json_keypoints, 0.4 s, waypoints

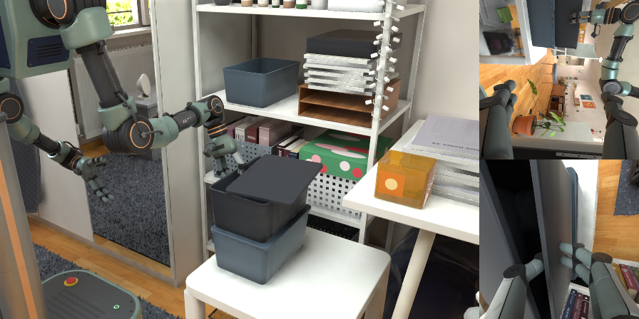R 431 -409 690, 0 -42 -91, 1 91 -42, 4, tips 0 -12 145, 12 9 146, -12 9 146. L 270 9 646, -15 -99 -6, -4 -5 100, 126, tips 0 75 145, 12 -74 147, -12 -74 147. Camera -585 -1107 1282, 76 51 -39, 56 -83 -1
{"right": {"points": [431.7, -358.5, 798.6, 431.2, -419.7, 694.6, 431.3, -398.3, 684.7], "thumb": [0.0, -11.8, 145.5], "index": [11.5, 8.8, 145.5], "middle": [-11.5, 9.0, 145.8]}, "left": {"points": [287.7, 127.3, 652.6, 267.2, 4.9, 718.6, 272.7, 12.7, 572.8], "thumb": [0.0, 75.1, 145.5], "index": [11.5, -73.6, 146.6], "middle": [-11.5, -74.2, 146.6]}}

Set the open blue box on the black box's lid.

{"right": {"points": [431.6, -359.6, 797.5, 430.8, -435.2, 700.2, 431.5, -384.5, 676.8], "thumb": [0.0, -27.3, 145.2], "index": [11.5, 25.8, 146.5], "middle": [-11.5, 26.1, 146.8]}, "left": {"points": [288.0, 127.4, 651.2, 267.0, 5.5, 717.8, 273.1, 12.3, 572.0], "index": [11.5, -73.1, 146.9], "middle": [-11.5, -74.6, 146.5]}}
